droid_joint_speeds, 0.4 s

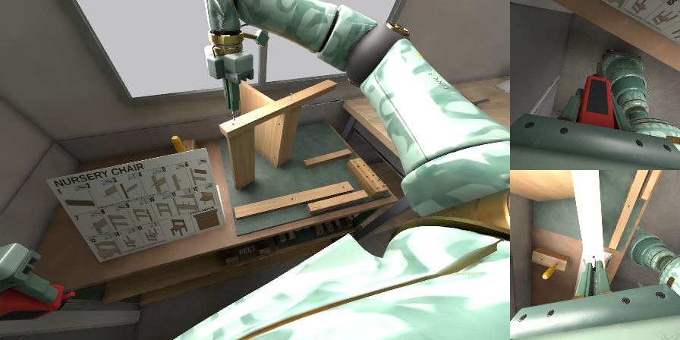R joints 104 31 -80 82 -132 132 77, 524 -170 394, -1 2 -100, -95 -30 1, 6. L joints 56 69 -53 124 -140 138 0, 317 323 236, -29 0 -96, -1 -100 0, 42. Torso joints 367. Base. Head -27 50. Camera 125 -34 628, 57 -29 -77, -45 -89 0

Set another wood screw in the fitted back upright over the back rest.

[-0.05, 0.01, 0.01, 0.02, -0.01, -0.04, 0.03, 0.95, 0.00, 0.00, 0.00, 0.00, 0.00, 0.00, 0.00, 0.71, 0.000, 0.000, 0.000, 0.000, 0.00, 0.00]
